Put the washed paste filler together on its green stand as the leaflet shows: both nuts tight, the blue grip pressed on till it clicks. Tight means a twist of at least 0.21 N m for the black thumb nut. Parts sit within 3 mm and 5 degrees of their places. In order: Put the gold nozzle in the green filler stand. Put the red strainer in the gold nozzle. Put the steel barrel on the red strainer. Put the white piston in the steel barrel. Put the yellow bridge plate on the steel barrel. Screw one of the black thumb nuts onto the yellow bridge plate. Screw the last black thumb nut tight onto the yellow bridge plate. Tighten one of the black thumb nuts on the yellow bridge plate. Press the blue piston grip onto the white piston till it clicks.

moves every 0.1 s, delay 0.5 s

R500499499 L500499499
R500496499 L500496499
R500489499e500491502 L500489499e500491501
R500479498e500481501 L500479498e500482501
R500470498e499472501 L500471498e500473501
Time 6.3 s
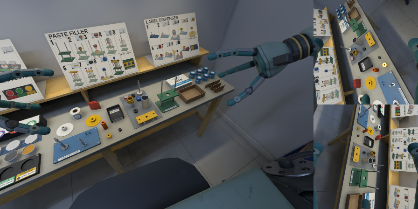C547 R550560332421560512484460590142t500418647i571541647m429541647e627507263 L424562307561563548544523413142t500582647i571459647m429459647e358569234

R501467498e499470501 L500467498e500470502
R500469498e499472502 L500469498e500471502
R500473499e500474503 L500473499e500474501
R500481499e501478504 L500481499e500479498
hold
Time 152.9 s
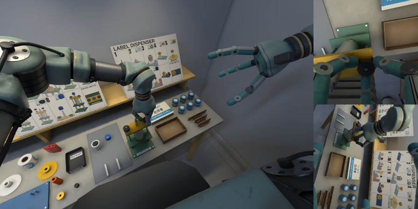C547 R550559331421560512484460590142t500418647i571541647m429541647e626507262 L487621338500600500559500581029t500523646i518488646m480489646e430535304

L500499498500485500500t500496501i498503501m503502501
L500499498500504500500t500496500
L499499498500533500500t500498498i497502498m503502498
L499500498500556500500t500494496i491505495m508505495
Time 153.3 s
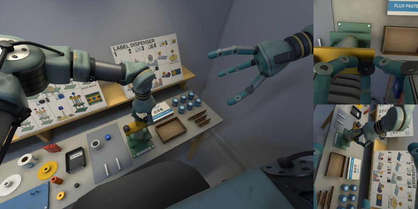C547 R550559332421560512484460590142t500418647i571541647m429541647e626507262 L487621338500600500548500588029t500523646i518488646m480489646e430534304

L499500498500565500500t500491496i489506494m511505494
L499499498500567500500t500490496i488507494m512506494
L499498498500566500500t500490496i488507494m512505494
L499498498500563499500
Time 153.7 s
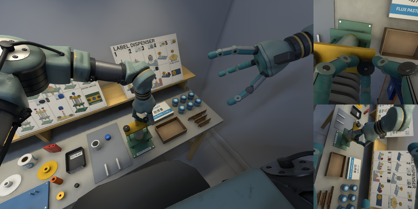C547 R550559332421560512484460590142t500418647i571541647m429541647e626507262 L487621338500600500545500589026t500521648i518489647m481490647e431535304

L499498498500555499500t500492497i491506496m509504496
L499498498500531499500t500497499i497502499m503502499
L499498498500503500500t500501500i501500500m499500500
L499498498500471500500t500502500i502499500m498499500
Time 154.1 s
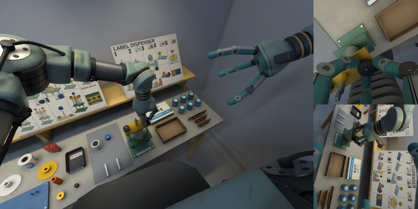C547 R550559331421560512484460590142t500418647i571541647m429541647e626507261 L487621338500600500594500534024t500521646i516490646m482491646e431534304

L499499498500450500500t500502500m498499500
L500499498500438500500
L500499499500434500500
L500499499500433500500
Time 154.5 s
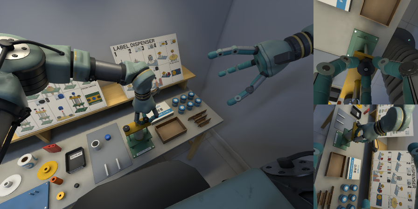C547 R550559331421560512484460590142t500418647i571541647m429541647e626507261 L487621337500600500598500480025t500521646i517489646m482490646e431534304

L499499499500434500500t500496500i497502500m503501500
L499499498500444500500t500495500
L499499498500461501500m504501500
L499499498500497501500t500498499i497501499m502502499
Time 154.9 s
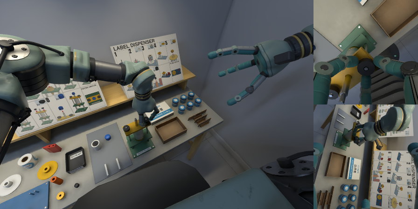C547 R550559331421560512484460590142t500418647i571541647m429541647e626507262 L487621337500600500594500535030t500523647i519489646m480489646e431534304

L499499498500532500500t500494497i491504496m507505497
L499499498500556500500t500490495i486507493m512508494
L499498498500565500500t500489495i487508493m513507494
L500498498501567500500
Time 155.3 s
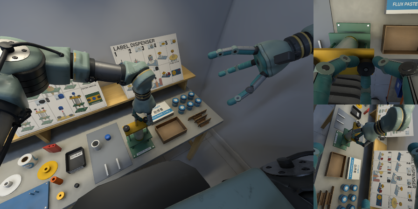C547 R550559331421560512484460590142t500418647i571541647m429541647e626507262 L487621338501600500546500589027t500521647i518490647m481489646e430535304

L500498498500567500500m513505494
L499498498500563500500i489508494
L499498498500555500500t500492497i491506496m510504496
L499498498500531499500t500497499i497502499m503502499
